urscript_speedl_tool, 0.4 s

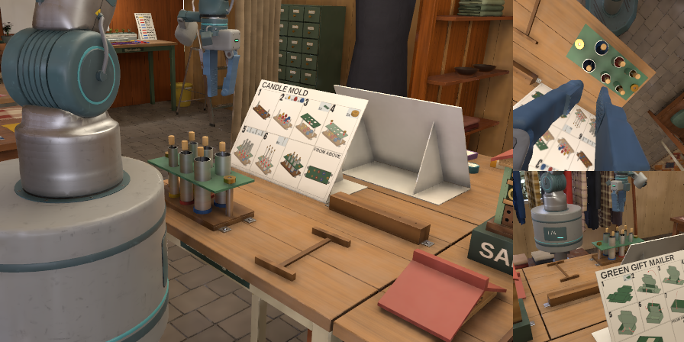R -97 222 1215, 0 100 -1, -89 0 45, 26. Base. Camera 522, 1 33 94, 100 -3 0

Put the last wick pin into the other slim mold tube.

halt
